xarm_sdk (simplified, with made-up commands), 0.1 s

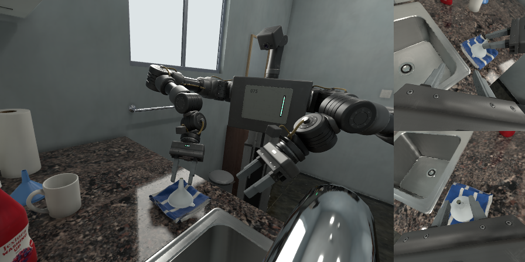R 644 -155 77, 68 20 -71, 28 -96 0, 44. L 649 39 134, 34 -62 -71, -88 -48 0, 66. Camera 1088 99 396, -86 -41 -29, -45 89 7
right.set_servo_cartesian([643.9, -155.0, 76.7, -179.7, -45.1, 16.3])
right.set_gripper_position(338)
left.set_servo_cartesian([648.8, 39.1, 134.2, 179.9, -45.2, -61.1])
left.set_gripper_position(508)

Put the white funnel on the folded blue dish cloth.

right.set_servo_cartesian([633.2, -158.2, 113.5, -179.7, -45.1, 16.3])
left.set_servo_cartesian([648.4, 39.1, 134.5, 179.9, -45.2, -61.1])
